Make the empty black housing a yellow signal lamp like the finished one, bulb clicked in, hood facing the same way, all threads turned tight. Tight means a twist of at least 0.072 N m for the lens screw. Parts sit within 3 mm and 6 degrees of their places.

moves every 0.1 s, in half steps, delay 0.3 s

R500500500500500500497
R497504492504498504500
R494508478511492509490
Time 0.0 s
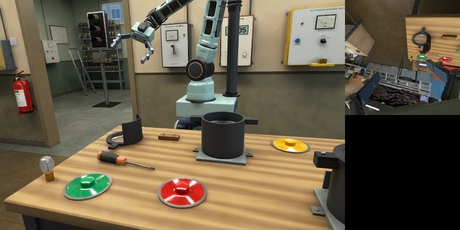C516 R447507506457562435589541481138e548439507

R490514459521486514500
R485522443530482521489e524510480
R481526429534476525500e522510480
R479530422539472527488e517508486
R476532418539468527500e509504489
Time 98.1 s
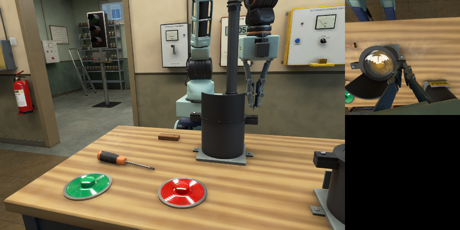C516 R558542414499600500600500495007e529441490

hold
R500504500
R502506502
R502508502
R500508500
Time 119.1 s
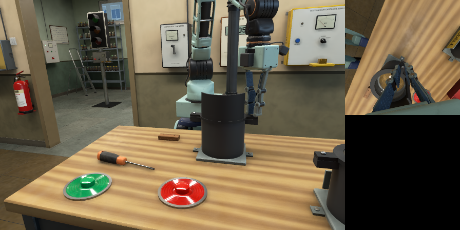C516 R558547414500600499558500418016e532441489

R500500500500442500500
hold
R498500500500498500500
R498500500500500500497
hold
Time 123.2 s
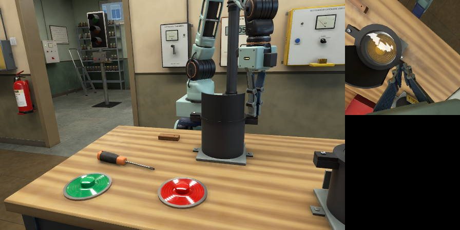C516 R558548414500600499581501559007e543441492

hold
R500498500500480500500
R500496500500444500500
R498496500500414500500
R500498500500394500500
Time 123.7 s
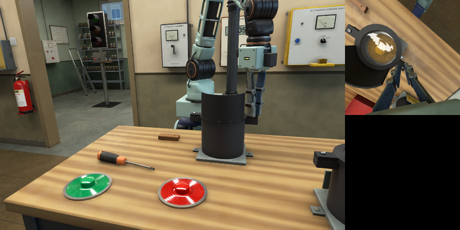C516 R558548414500600499580501560016e542441492

R500500500500386502500
R500500500500382500500
R500500500500382500500
R498500500500384500500
R500500500502384500500
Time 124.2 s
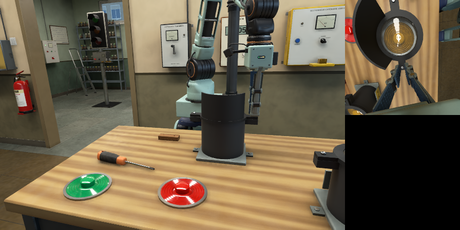C516 R558547414499600499502501600016e540441492

R500500500502382500500
R500500500500382500500
R500500500500384500500
R500500500500382500500
R500500498500382500500
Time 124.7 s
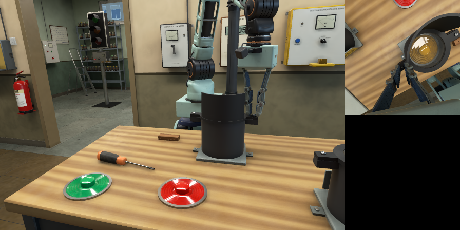C516 R558547414500600499411500546016e538441491

R500500500500384500500
R500500500500384500500
R500500500500384500500
R500500500500382500500
R500502500500382500500
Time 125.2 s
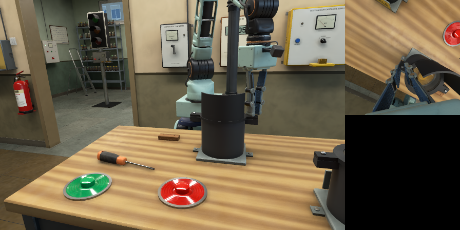C516 R558547414500600499419499441016e535441490

R500502500500382500500e498502498
R500502500500382500500
R500502500500382500500
R498502500500386500500
R500500500500382500500
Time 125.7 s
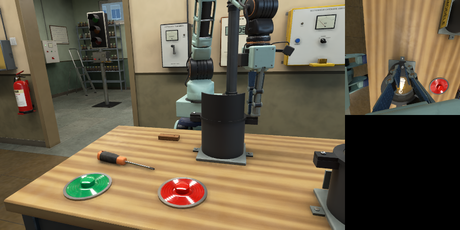C516 R558547414500600499518499402016e533441489

R500500500500386500500
R500500500500394500500
R500500500500422500492
R500500500500464500500
hold
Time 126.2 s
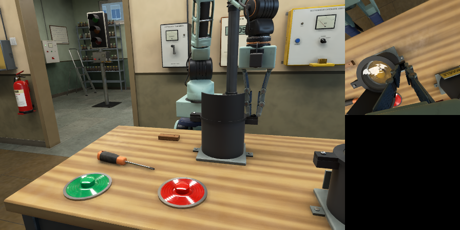C516 R558548414499600499598500479016e530441488

hold
R498500500500502500497
hold
R498500500500520500500
R498500500500556500500
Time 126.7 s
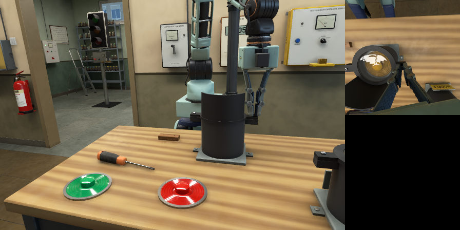C516 R558548414500600499600500495008e529441488

R498500500500588500500
R498500500500608500500
R498500500500614502500
R498500500500616502500
R498500500500618500500
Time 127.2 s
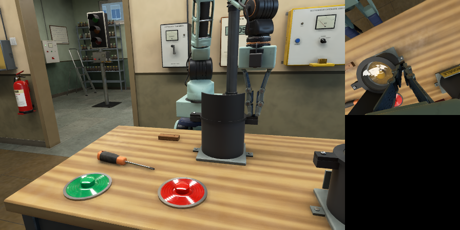C516 R558548414500600499580499440008e531441489

R498500500500618500500
R498500500500618500500
R498500500500616500500
R498500500500616500500
R498500500502616502500
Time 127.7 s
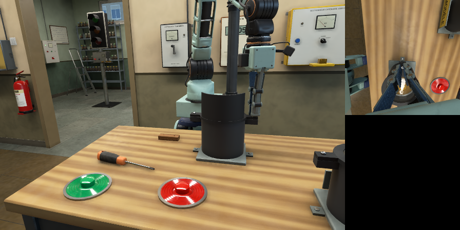C516 R558548414500600499482499402008e533441490

R498500500502616500500
R498500500500618500500
R498500502500618500500
R498500500500618502500
R498500500500618502500
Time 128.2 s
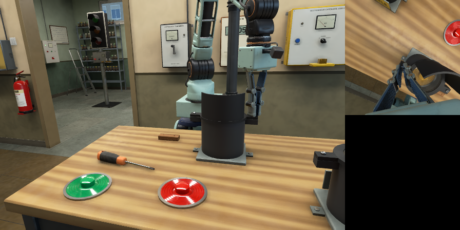C516 R558548413500600499408500461008e535441490

R498500500500616500500
R498502500500618500500
R498502500500616500500
R498502500500616500500
R498502500500616500500
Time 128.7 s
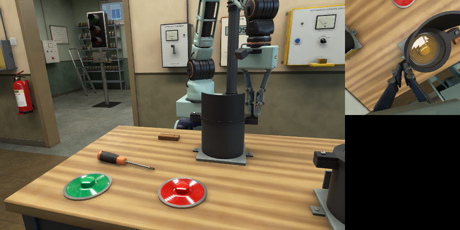C516 R558548414500600499433500574008e538441491

R500502500500618500500
R500502500500618502500e517500506
R500500500500612502500
R498500500498606500500
R498500500498578500500
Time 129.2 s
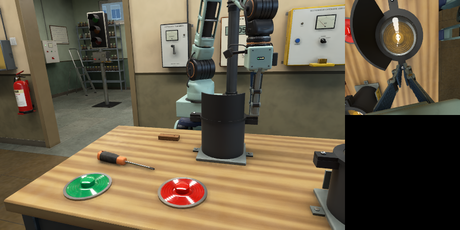C516 R558548414500600499536501593008e541441491

R498500500500536500500
hold
hold
R500500500500498502508
hold
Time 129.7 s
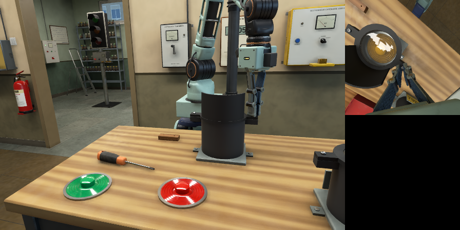C516 R558548414500600499581500559008e542441492

hold
R500500500
R500500500500494500500
R500498500500462500500
R500496500500426500500
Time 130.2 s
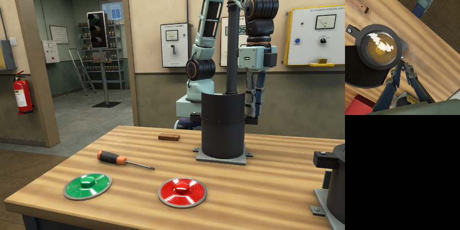C516 R558548414499600499581501559016e543441492

R500496500500404500500
R500498500500390500500
R500500500502384500500
R500500500502382500500
R500500500500382500500
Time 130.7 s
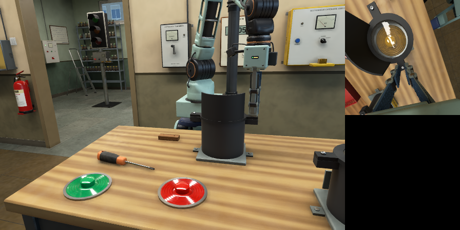C516 R558547414499600499535501594016e541441492

R500500500500382500500
R500500500500384500500
R500500500500384500500
R500500500500382500500
R500500500502382500500
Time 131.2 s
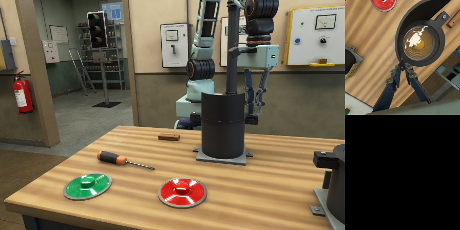C516 R558547414500600499424500565016e538441491

R500500500502382500500
R500500500500384500500
R500500500500382500500
R500500500500382500500
R500500500500384500500e498500498
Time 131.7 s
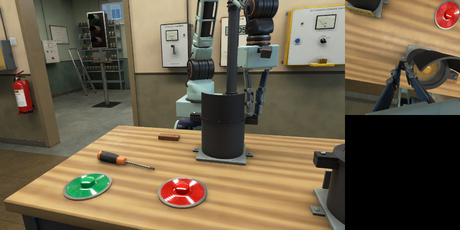C516 R558547414500600499404500470016e536441490

R500500500500382500500
R502502500500382500500
R500504500500382500500
R500504500500382500500
R500502500500384500500
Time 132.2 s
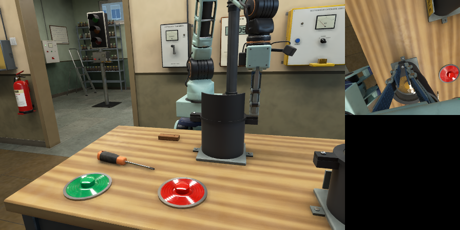C516 R558547414500600499495499400016e533441490

R500502500500382500500
R500500500500384500500
R500500500500390500500
R500500500500406500484
R500500500500442500500
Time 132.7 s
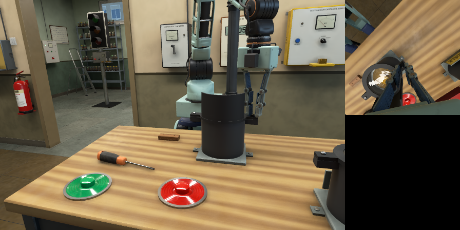C516 R558548414499600499588500452016e530441488

hold
hold
hold
hold
R498500500500506500500
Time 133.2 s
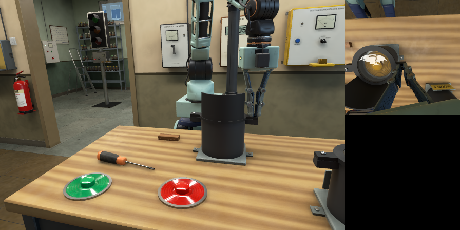C516 R558548414499600499600501495008e529441488

R498500500500536500500
R498500500500568500500
R498502500500590500500
R498502500500606500500
R498502500500608500500
